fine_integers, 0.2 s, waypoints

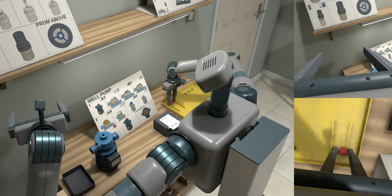R 618 -406 827, 0 -1 -100, 3 100 -1, 36. L 411 479 1396, 92 -26 -28, -28 -96 -3, 128. Base. Camera -305 662 1939, 58 -54 -61, -68 -73 -1
61784,-40626,82715,513,31405,-107,3559,41122,47911,139617,23779,-3695,17846,12800,0,0,0

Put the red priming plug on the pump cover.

61716,-40592,82762,512,31360,-14,0,41114,47909,139625,23776,-3690,17844,12800,5,9,3
